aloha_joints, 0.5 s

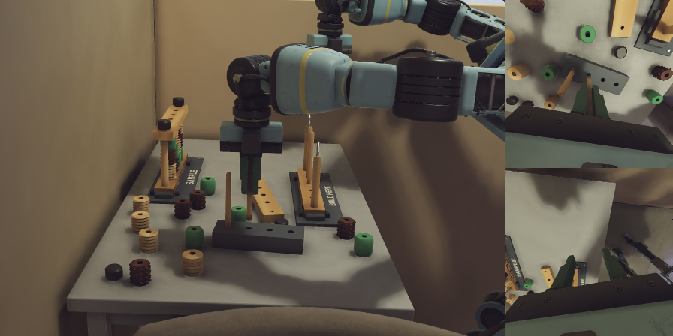R joints 138 3 -100 55 -70 93 -89, 605 -20 221, 0 1 -100, -65 -76 -1, 50. L joints -29 104 55 85 98 -87 -52, 477 564 115, 0 0 -100, -85 -52 0, 9. Torso joints 368. Base. Camera -85 1475 504, 50 -81 -31, -85 -53 3
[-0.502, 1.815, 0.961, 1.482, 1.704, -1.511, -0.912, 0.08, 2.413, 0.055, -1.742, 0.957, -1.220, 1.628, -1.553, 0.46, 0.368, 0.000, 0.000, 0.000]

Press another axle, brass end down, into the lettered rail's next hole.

[-0.405, 1.880, 0.984, 1.669, 1.759, -1.591, -0.671, 0.00, 2.413, 0.054, -1.742, 0.956, -1.220, 1.628, -1.553, 0.46, 0.368, 0.000, 0.000, 0.000]
